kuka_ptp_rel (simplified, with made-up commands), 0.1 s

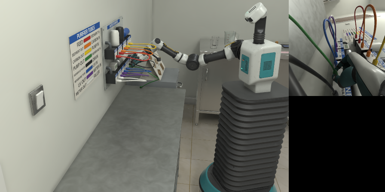R joints 60 33 62 69 -69 -89, 715 -420 1034, 74 -8 -67, 36 88 30, 1, tips 15 35 123, 16 59 124, 6 45 63, -10 43 56, -22 42 51. Torso joints 296. Base. Camera 1074 1535 1668, -20 -89 -40, -98 22 0

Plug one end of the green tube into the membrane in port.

PTP_REL {A1 -1.15, A2 0.45, A3 2.22, A4 0.45, A5 -0.51, A6 1.40}
GRIP(0.0)
